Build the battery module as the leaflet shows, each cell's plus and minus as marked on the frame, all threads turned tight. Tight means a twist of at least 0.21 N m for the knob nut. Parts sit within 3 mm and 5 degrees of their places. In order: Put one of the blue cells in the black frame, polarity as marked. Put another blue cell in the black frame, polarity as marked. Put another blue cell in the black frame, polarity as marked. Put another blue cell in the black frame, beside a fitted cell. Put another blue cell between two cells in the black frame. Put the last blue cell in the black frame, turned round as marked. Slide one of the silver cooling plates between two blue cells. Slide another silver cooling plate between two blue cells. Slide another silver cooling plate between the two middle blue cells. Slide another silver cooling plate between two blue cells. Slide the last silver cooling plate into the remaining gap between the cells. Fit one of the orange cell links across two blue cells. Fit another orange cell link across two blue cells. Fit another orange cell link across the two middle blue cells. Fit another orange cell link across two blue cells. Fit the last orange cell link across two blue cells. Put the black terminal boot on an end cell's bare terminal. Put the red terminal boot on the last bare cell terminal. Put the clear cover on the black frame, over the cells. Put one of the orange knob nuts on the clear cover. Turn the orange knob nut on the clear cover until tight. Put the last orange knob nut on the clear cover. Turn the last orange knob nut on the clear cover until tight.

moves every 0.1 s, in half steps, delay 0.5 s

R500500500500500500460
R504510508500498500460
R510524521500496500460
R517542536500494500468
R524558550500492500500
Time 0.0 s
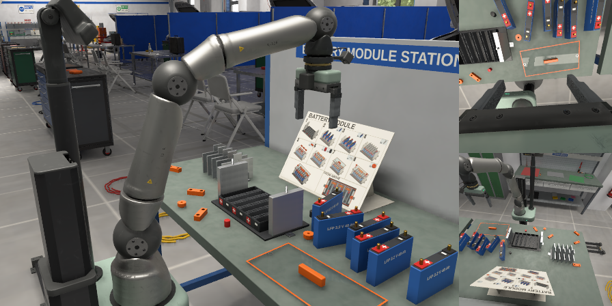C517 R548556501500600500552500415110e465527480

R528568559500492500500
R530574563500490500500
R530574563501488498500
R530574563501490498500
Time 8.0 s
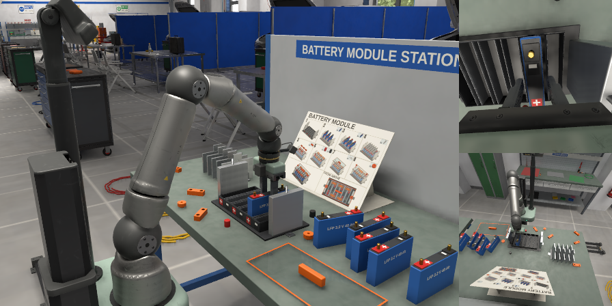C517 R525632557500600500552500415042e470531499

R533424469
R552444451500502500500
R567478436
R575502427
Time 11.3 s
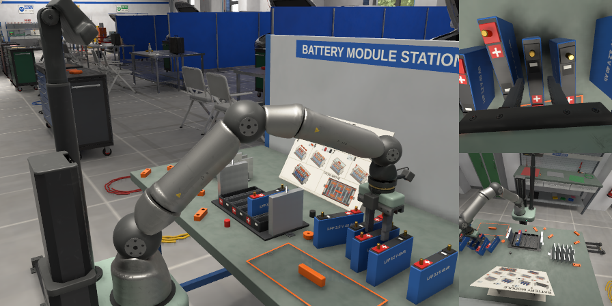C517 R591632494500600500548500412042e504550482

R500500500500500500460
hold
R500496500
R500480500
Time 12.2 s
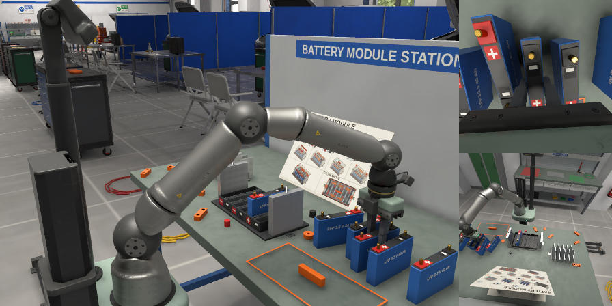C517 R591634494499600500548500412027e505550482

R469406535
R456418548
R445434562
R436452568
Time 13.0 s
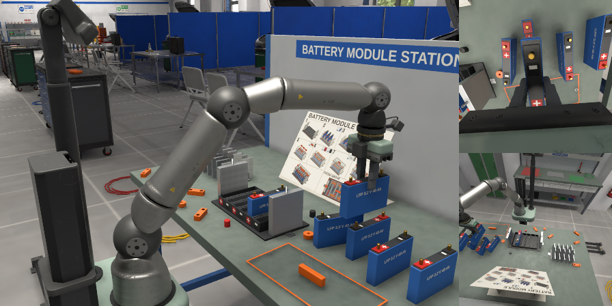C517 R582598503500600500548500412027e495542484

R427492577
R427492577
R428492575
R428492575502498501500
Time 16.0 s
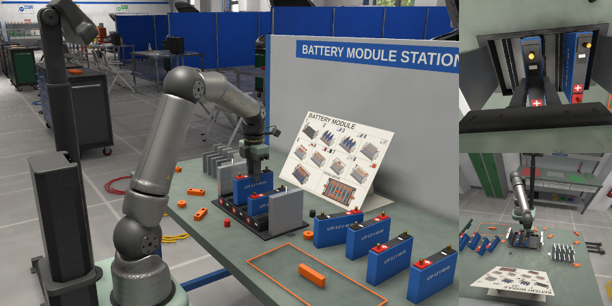C517 R514624575500600500552500415027e467532505

hold
R500496500
hold
R500500500500500500515
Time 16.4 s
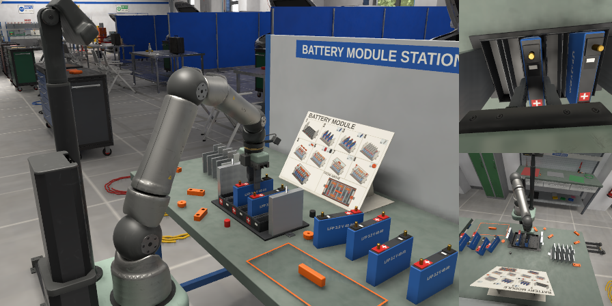C517 R514631576500600500552500415027e469534507

hold
hold
hold
R500498500
R500482500
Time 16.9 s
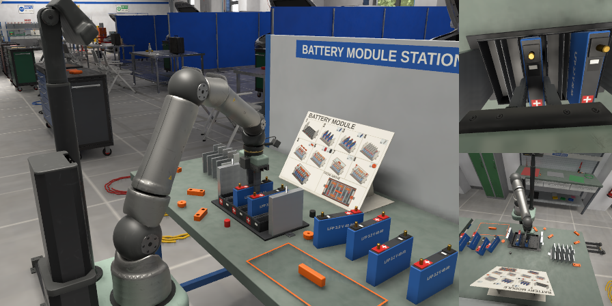C517 R514632575500600500552500415027e470534507

R501460498
R502440497
R508428491
R526430469
R545440446
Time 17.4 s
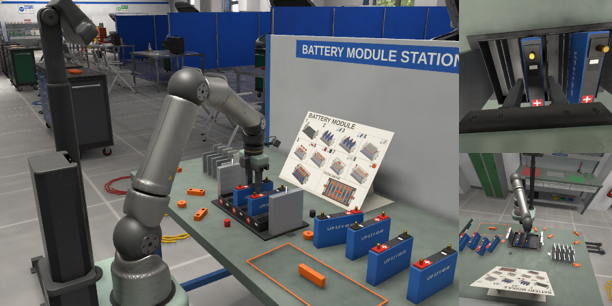C517 R514632576500600500552500415042e470534507

R557458432
R562478426500498500500
R565494423
R567502422
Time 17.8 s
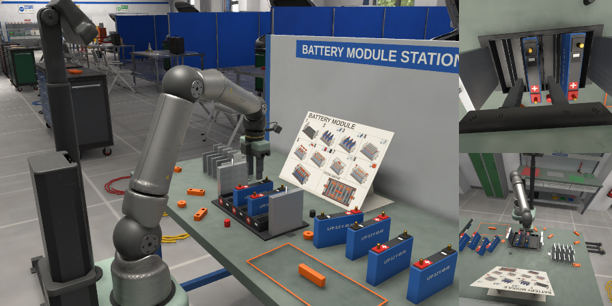C517 R516618574500600500552500415042e467532504

R567506422500498500500
R567508422
R567508422
R567508422
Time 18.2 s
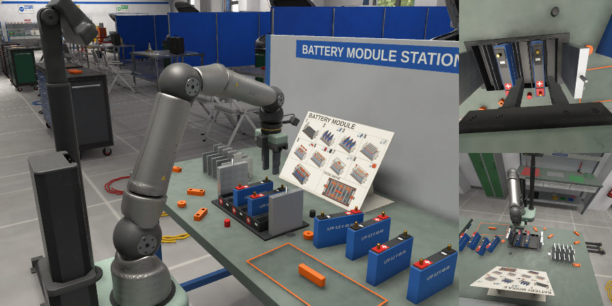C517 R529610558500600500553500415042e466530497

R568508423498498499500
R567510422
R567510422
R565508423500498500500
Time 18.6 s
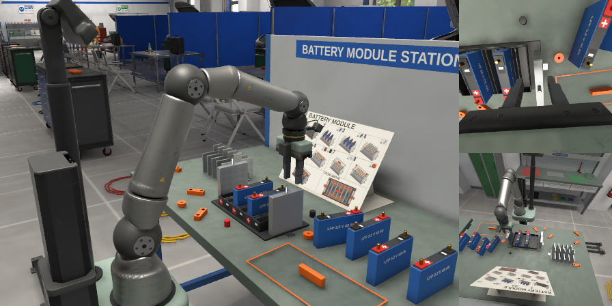C517 R544611541500600500554500416042e470530493

R567508422
R567510422
R567510422
R567510422e550528471
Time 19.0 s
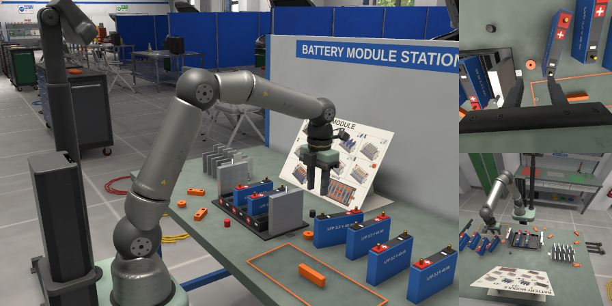C517 R559613523500600500555500416042e477532490

R565510423500498500500
R565512423
R560516432
R551518438
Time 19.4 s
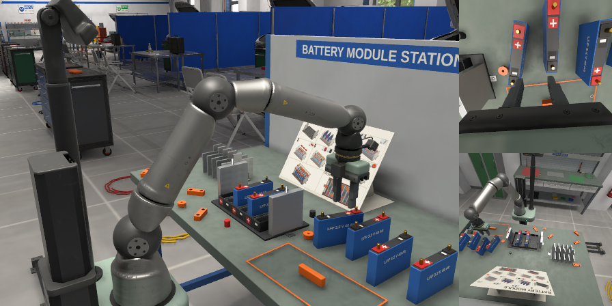C517 R574615506500600500555500417042e487537486

R536518457499498497500
R522516474
R509510489
hold
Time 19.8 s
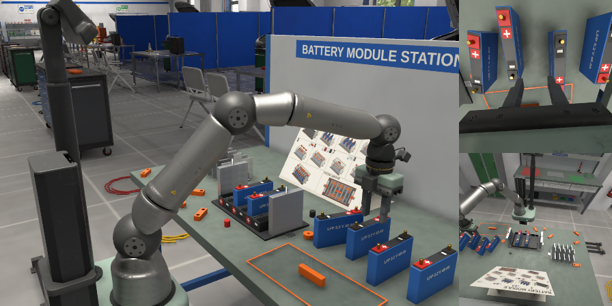C517 R588618488499600500556501417042e498544480

hold
R500498500
hold
hold
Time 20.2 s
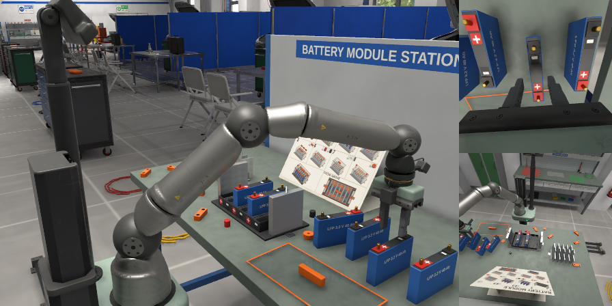C517 R595622480500600500557500418042e506551476

R500518500
R500534500
R500542500
R500544500
R500538500
R500530500
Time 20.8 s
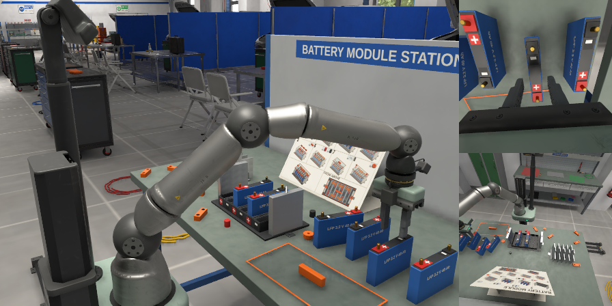C517 R596622480500600500557500418042e506551476

R500516500
hold
hold
hold
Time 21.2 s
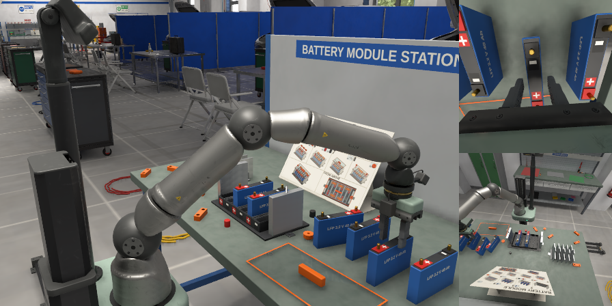C517 R596630480500600500557500418042e507552476

R500500500500500500460
R500500500500500500460
R500500500500500500463
hold
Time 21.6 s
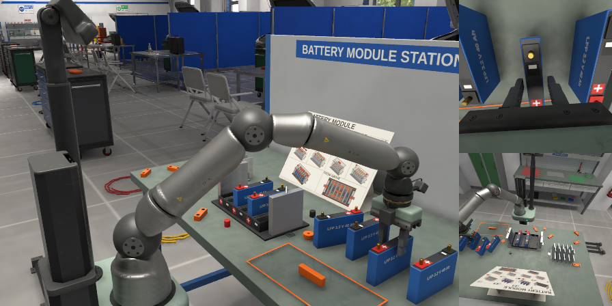C517 R596634480500600500557500418042e508553476

R500496500
R500480500
R500454500
R499422502
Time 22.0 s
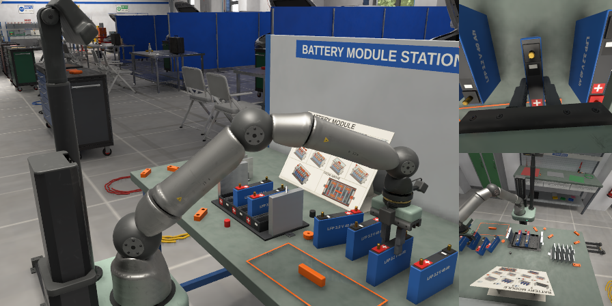C517 R596634480500600500557500418027e508553476

R497398505
R491392513
R483396522
R471406536
R460416550500502500500
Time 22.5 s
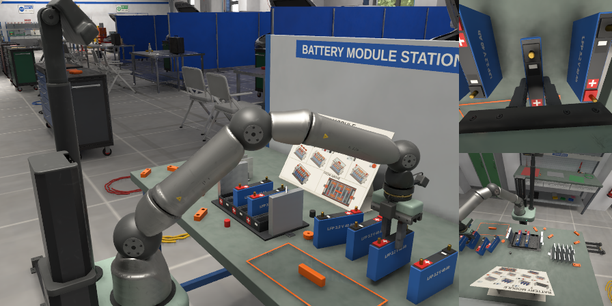C517 R595628480500600500557500418027e507552476

R448434564
R441452571
R437468576
R435480579
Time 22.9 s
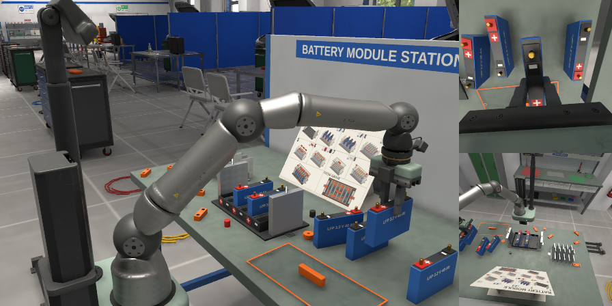C517 R593606484500600500557500418027e503548477

R434488581500502500500
R434492581
R434494581
R432492580502500501500
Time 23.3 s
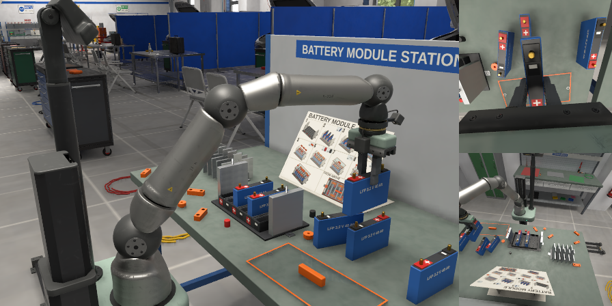C517 R581594498500600500556500417027e493540482

R434492581
R434494581500502500500
R434494581
R432492580
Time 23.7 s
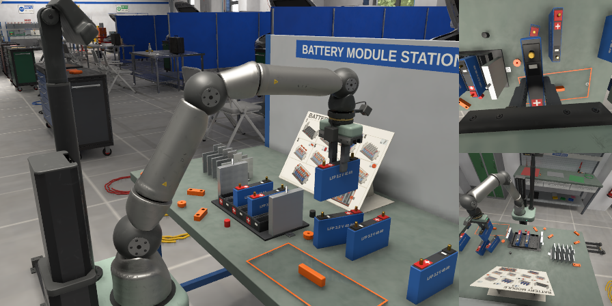C517 R566592517500600500555499416027e482534487

R435492579
R435494579
R434492581500502500500
R434492581
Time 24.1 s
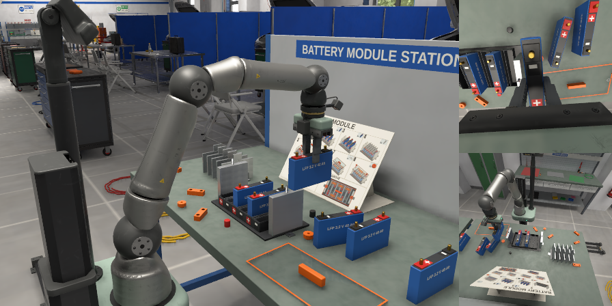C517 R551592535500600500554500416027e473530490

R434492581
R434494581502500501500
R432500580502502501500
R435510579
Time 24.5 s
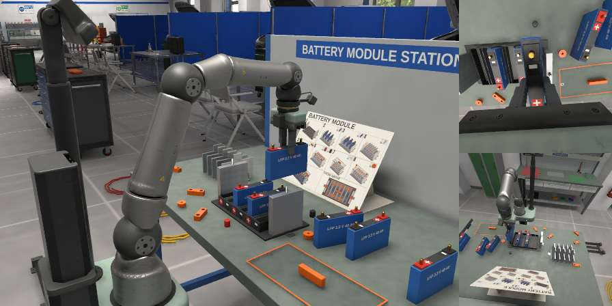C517 R536591553500600500554500416027e468529494

R438524574
R442538569500500500500
R451558559
R462574547
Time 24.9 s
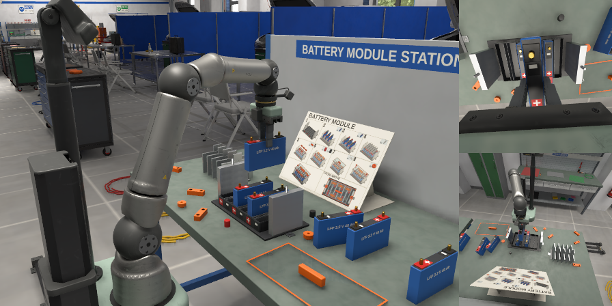C517 R522591571500600500553500415027e465530499

R474578531
R484574516
R494556506
R498534499
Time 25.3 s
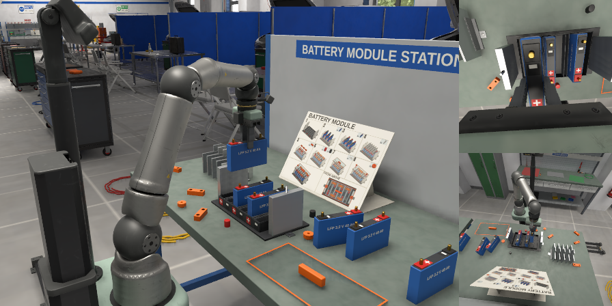C517 R508599588500600500552500415027e465532507

R501512498
R501500498
hold
hold
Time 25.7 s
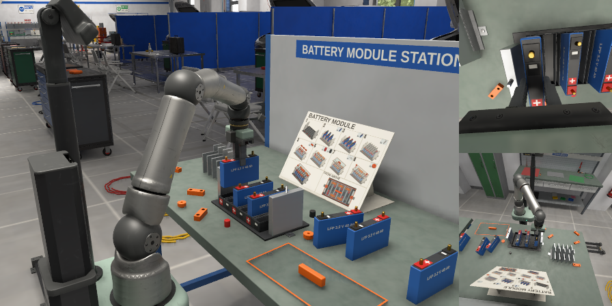C517 R503617594500600500552500415027e466535513

R498504499500502500500
R498514499
R500518500
R500518500
R498526499
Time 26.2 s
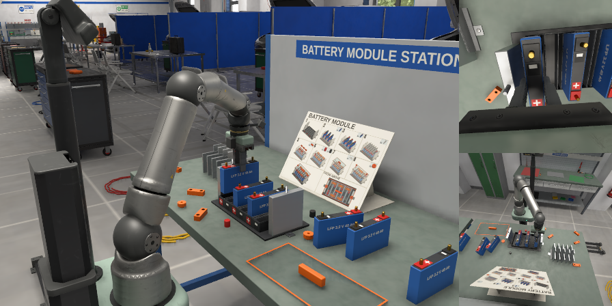C517 R503620594500600500552500415027e467536515

R498530499
R500528500
R500520500
R500508500
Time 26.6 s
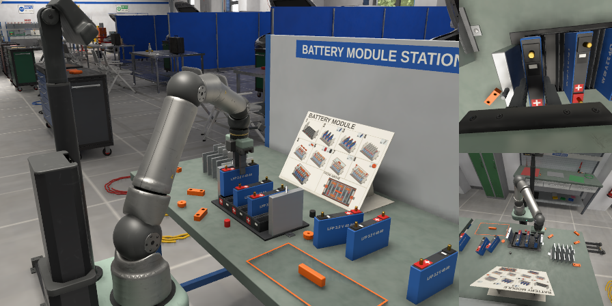C517 R503624594500600500551500414027e468537515

hold
hold
R500502500500500500510
R500502500500500500507
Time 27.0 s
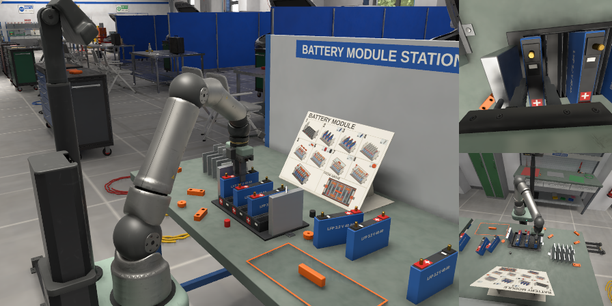C517 R503631594500600500552500414027e469538517

hold
R499500497
R499488497
R500470500
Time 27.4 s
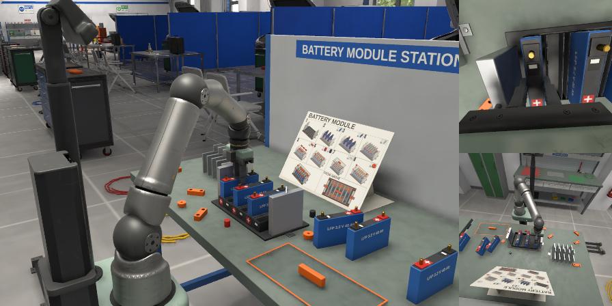C517 R503632594500600500551500414032e469538517

R500452500
R500438500
R501438498
R503452495
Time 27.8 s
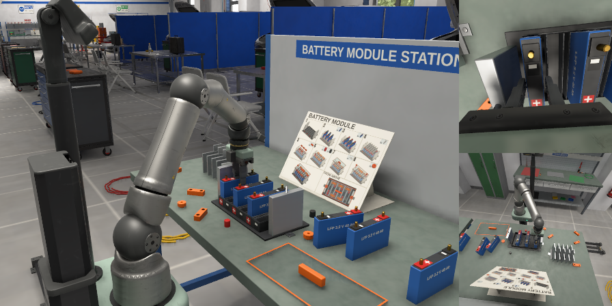C517 R503632594500600500551500414034e469538517

R516466484500502500500
R536478464500504500500
R554488445500504500500
R564494432500506500500
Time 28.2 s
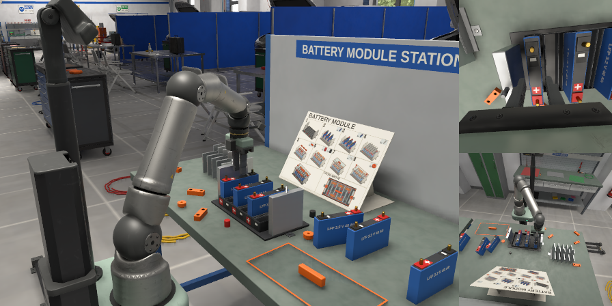C517 R503621594500600500551500414034e467536515

R570498427500508500500
R574500425500508500500
R572500425500506500500
R570502427500506500500
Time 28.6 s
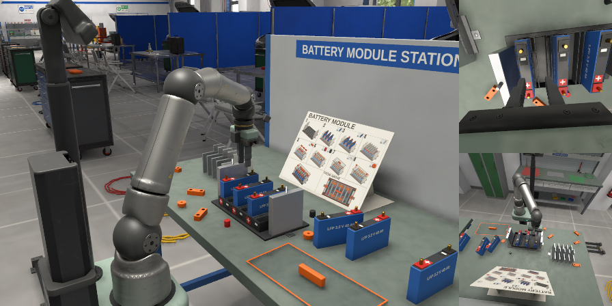C517 R509614588500600500550500413034e467534511

R572502425499508502500
R572502425499508502500
R572502425498508499500
R570502427498506499500e527506477
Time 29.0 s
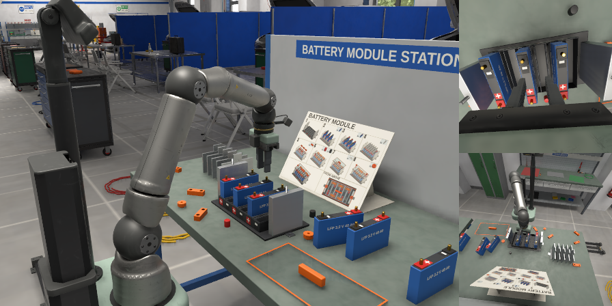C517 R524613571500600500545500411034e469532504

R572502425500506500500
R573504423500508500500
R570506427500508500500
R572508425500508500500
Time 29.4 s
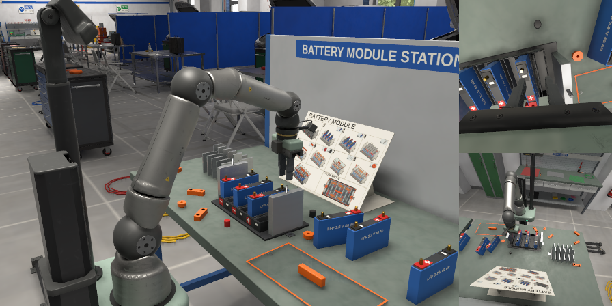C517 R540614555499600500540500408034e473532499

R568514430501506498500
R560522439499506497500
R545526453498504499500
R528526473500502500500
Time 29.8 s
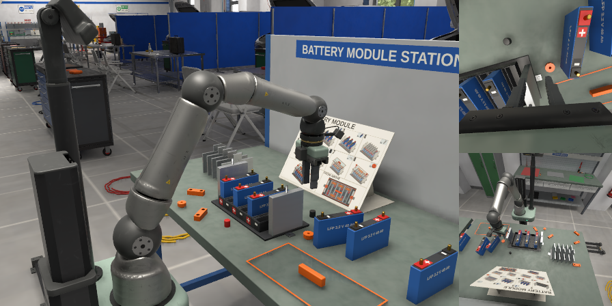C517 R556614538499600500535500406034e479534495

R512520486500502500500
R502508497
R500502500
hold
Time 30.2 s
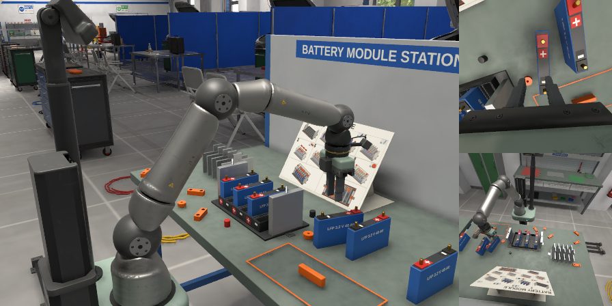C517 R571618523500600500530500405034e488538491

hold
R500516500500500500508
R500534500
R500544500
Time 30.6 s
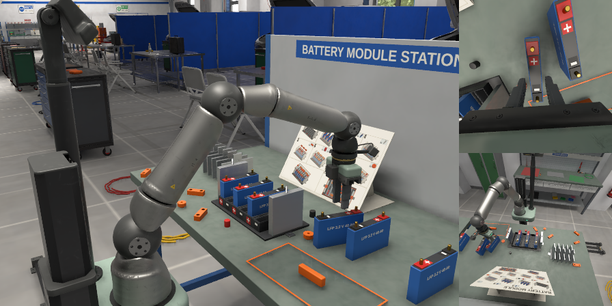C517 R573622521500600500529500404034e491540491

R500542500
R500538500
R500530500
R499516502
hold
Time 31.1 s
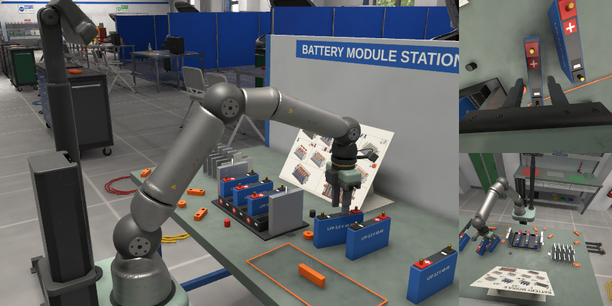C517 R573627521499600500529500404042e492541491

R500500500
hold
R500500500500500500460
R500500500500500500460
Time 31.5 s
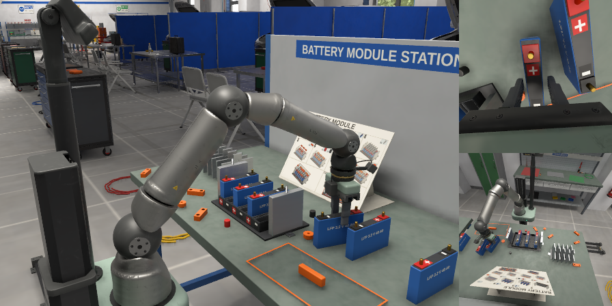C517 R573634521500600500529500404042e494542492

R500500500500500500474
hold
R500496500
R500480500
R500456500
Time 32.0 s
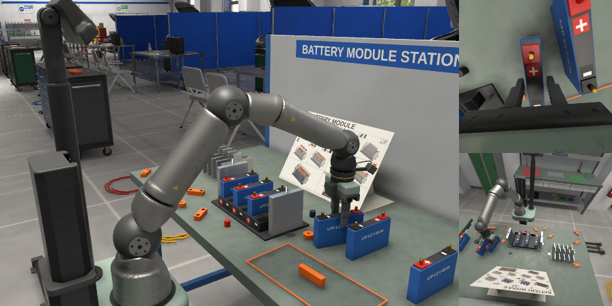C517 R573635521500600500530500404026e494543492

R500424500
R500400500
R500390500
R497390501
R487396508501498498500
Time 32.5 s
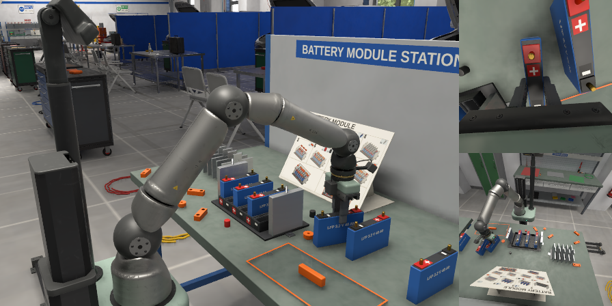C517 R573632521499600500529500404027e494542492

R471406519501494498500
R448428535500490500500
R428454546500488500500
R418474554500488500500
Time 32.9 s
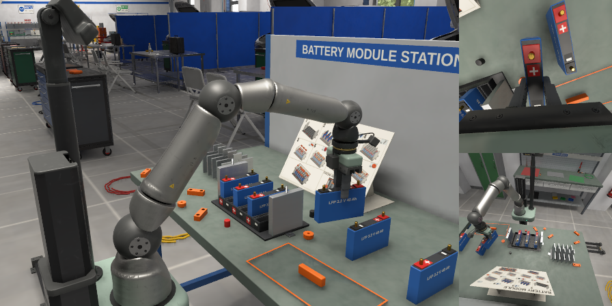C517 R573611521499600500529500404027e490539491

R415484556500486500500
R413490558500484500500
R413494555500486500500
R418512551499488502500
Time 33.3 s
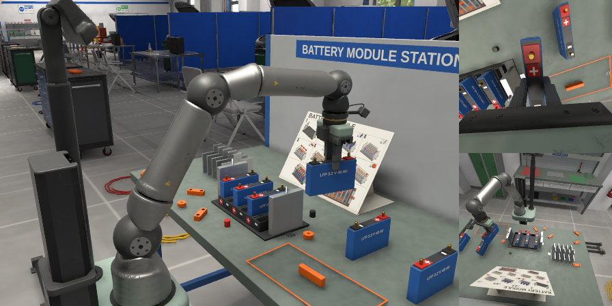C517 R564594526500600500535500406027e483535490

R428534546499488502500
R452562533500490500500
R474582517
R489586505
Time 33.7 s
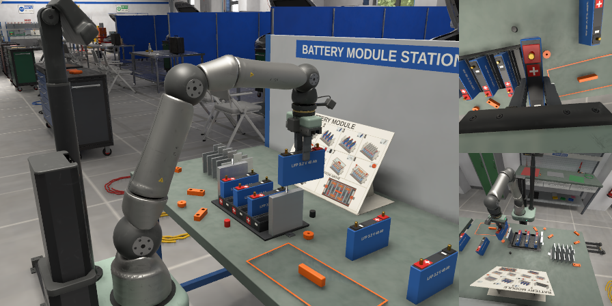C517 R545592539500600500545500411027e470529490

R497576501
R501556498
R501534498
R498512499
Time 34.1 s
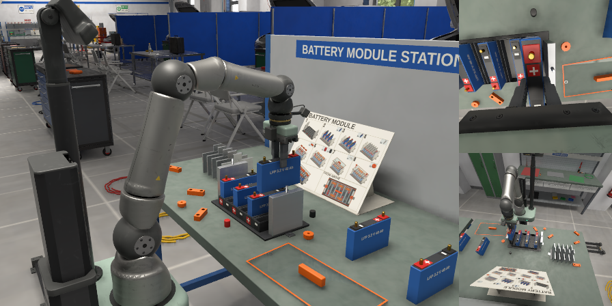C517 R532603548500600500552500414027e463527491

R498500499
hold
hold
R500504500
